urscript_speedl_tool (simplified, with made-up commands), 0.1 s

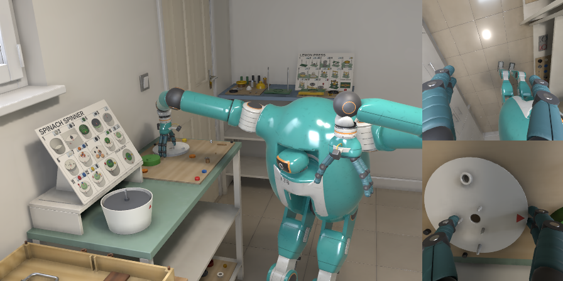R -254 745 2041, 1 100 8, -34 8 -94, 121, tips 0 -69 146, 12 69 147, -12 68 148. L 345 541 1114, 0 100 0, -81 0 59, 126, tips 0 75 145, 12 -74 147, -12 -74 147. Base. Camera 775, -2 33 94, 100 5 0

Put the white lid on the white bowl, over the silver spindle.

right: speedl(in_tool([0.020, 0.029, -0.102, -0.01, 0.03, -0.17]), a=5)
right: rq_move(43)
right: set_thumb([0.000, 0.000, 0.000])
right: set_index([0.000, 0.000, 0.000])
right: set_middle([0.000, 0.000, 0.000])
left: speedl(in_tool([0.000, 0.000, 0.000, 0.00, 0.00, 0.00]), a=5)
left: rq_move(0)
left: set_thumb([0.000, 0.000, 0.000])
left: set_index([0.000, 0.000, 0.000])
left: set_middle([0.000, 0.000, 0.000])
set_base([0.000, 0.000, 0.00])
